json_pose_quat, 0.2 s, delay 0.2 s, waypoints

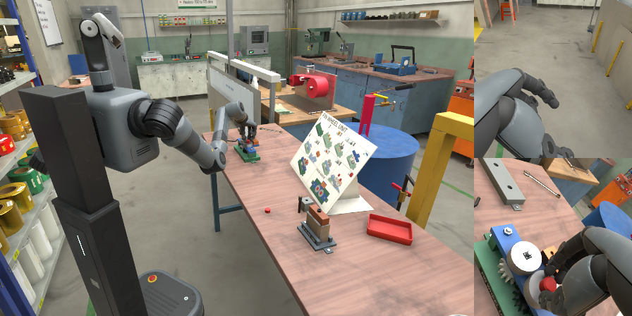R 691 -174 920, 0 0 -100, 98 -19 0, 20, tips 17 29 123, 25 66 124, 6 65 124, -14 43 56. L 412 537 936, 50 -38 -78, -51 -86 9, 36, tips 17 -10 123, 27 -82 125, 6 -44 75, -13 -40 66. Base. Camera -499 -844 1485, 76 47 -44, 52 -86 -3
{"right": {"position": [0.691, -0.174, 0.920], "rotation": [0.002, 0.772, 0.635, 0.000], "gripper": 0.020, "thumb": [0.017, 0.029, 0.123], "index": [0.025, 0.066, 0.124], "middle": [0.006, 0.065, 0.124], "ring": [-0.014, 0.043, 0.056]}, "left": {"position": [0.412, 0.537, 0.936], "rotation": [0.128, 0.914, -0.234, 0.304], "gripper": 0.036, "thumb": [0.017, -0.010, 0.123], "index": [0.027, -0.082, 0.125], "middle": [0.006, -0.044, 0.075], "ring": [-0.013, -0.040, 0.066]}, "base": [0.000, 0.000, 0.000]}

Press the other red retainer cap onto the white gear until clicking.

{"right": {"position": [0.690, -0.175, 0.938], "rotation": [0.000, 0.772, 0.635, 0.002], "gripper": 0.022, "ring": [-0.014, 0.040, 0.062]}, "left": {"rotation": [0.126, 0.914, -0.239, 0.303], "index": [0.027, -0.083, 0.125], "middle": [0.006, -0.043, 0.075]}}
